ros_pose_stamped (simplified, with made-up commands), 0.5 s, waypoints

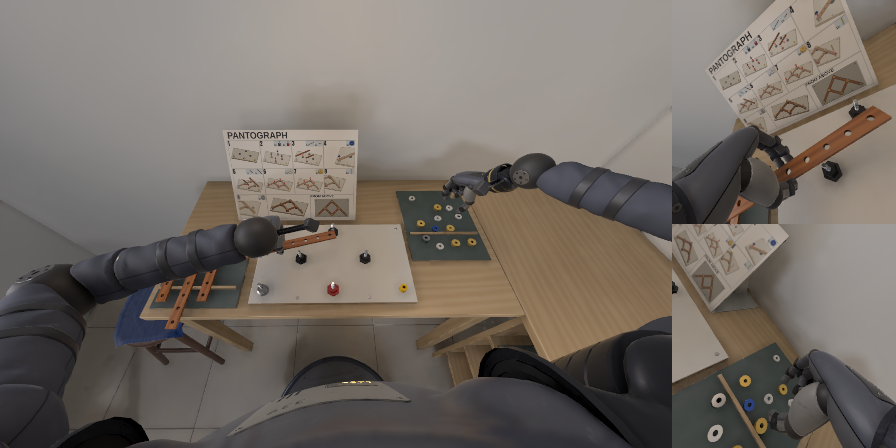R 524 -426 141, 0 0 -100, 96 27 0, 25, tips 15 19 124, 15 75 125, 7 43 74, -10 40 66, -21 39 59. L 469 93 118, 0 0 -100, -99 -13 0, 20, tips 15 -29 124, 24 -64 126, 6 -64 125, -10 -43 56, -22 -41 51. Base. Head -9 53. Camera 124 -11 640, 60 -9 -80, -15 -99 0
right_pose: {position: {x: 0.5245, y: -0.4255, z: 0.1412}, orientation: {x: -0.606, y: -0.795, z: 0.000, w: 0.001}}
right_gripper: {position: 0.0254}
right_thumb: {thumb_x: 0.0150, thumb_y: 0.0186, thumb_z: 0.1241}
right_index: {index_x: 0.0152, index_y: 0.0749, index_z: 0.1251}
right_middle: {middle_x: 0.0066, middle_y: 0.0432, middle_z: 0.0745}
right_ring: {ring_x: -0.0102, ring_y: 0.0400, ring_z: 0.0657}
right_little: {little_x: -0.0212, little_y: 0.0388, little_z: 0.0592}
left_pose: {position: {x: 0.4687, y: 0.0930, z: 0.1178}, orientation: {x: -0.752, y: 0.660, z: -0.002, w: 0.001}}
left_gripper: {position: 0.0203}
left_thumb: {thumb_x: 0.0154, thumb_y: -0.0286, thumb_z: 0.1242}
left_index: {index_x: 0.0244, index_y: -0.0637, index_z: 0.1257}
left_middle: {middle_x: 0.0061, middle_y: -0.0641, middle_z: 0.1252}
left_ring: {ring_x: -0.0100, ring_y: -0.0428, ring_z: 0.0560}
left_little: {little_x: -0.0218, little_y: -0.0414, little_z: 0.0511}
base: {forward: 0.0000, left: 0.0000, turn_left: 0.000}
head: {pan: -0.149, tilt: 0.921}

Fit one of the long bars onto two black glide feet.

right_pose: {position: {x: 0.5244, y: -0.4255, z: 0.1414}, orientation: {x: -0.606, y: -0.795, z: 0.000, w: 0.001}}
right_thumb: {thumb_x: 0.0151, thumb_y: 0.0186, thumb_z: 0.1242}
right_index: {index_x: 0.0153, index_y: 0.0750, index_z: 0.1250}
right_middle: {middle_x: 0.0066, middle_y: 0.0432, middle_z: 0.0742}
right_ring: {ring_x: -0.0102, ring_y: 0.0399, ring_z: 0.0657}
right_little: {little_x: -0.0216, little_y: 0.0390, little_z: 0.0586}
left_pose: {position: {x: 0.4717, y: 0.0479, z: 0.1076}, orientation: {x: -0.890, y: 0.455, z: -0.001, w: 0.002}}
left_gripper: {position: 0.0054}
left_thumb: {thumb_x: 0.0180, thumb_y: -0.0529, thumb_z: 0.1156}
left_index: {index_x: 0.0215, index_y: -0.0501, index_z: 0.1208}
left_middle: {middle_x: 0.0059, middle_y: -0.0530, middle_z: 0.1205}
left_ring: {ring_x: -0.0101, ring_y: -0.0430, ring_z: 0.0559}
left_little: {little_x: -0.0211, little_y: -0.0406, little_z: 0.0518}
base: {forward: 0.0000, left: 0.0000, turn_left: 0.001}
